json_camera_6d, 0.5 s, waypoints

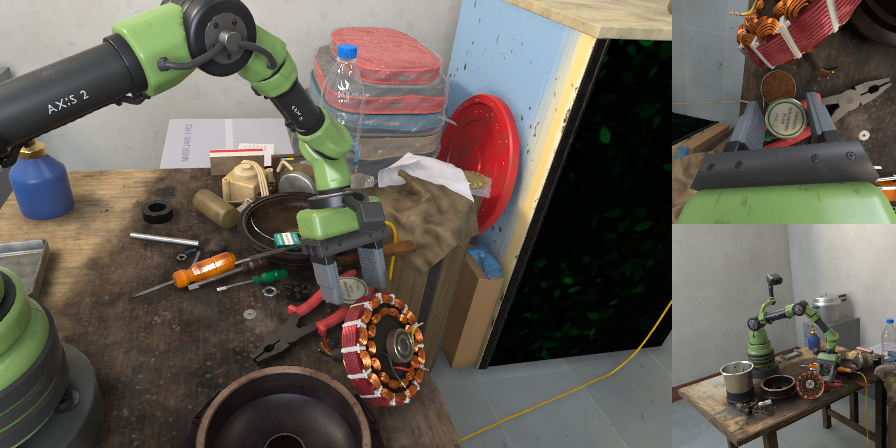R 21 76 605, 19 97 14, -85 23 -47, 52. Camera 455, 7 -83 -56
{"arm": {"position": [0.021, 0.076, 0.605], "rotation": [0.486, 0.033, -0.873, -0.854, 0.234, -0.466], "gripper": 0.052}}

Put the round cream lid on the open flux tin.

{"arm": {"position": [0.035, 0.087, 0.602], "rotation": [0.486, 0.031, -0.874, -0.852, 0.239, -0.465], "gripper": 0.043}}
